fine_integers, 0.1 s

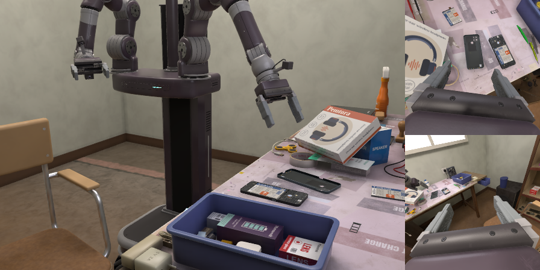R 396 -17 258, 57 80 -21, 81 -58 -1, 94. L 283 649 151, 31 54 -79, 85 -53 -3, 94. Camera 1339 1031 423, -81 -51 -28, -53 85 -1
39619,-1746,25836,-18484,-9409,-14861,9400,28290,64878,15131,-23550,-12874,-7948,9400

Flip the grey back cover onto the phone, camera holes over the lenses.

39603,-1788,25843,-18460,-9402,-14874,9400,30096,66431,13663,-22456,-13314,-8421,9400
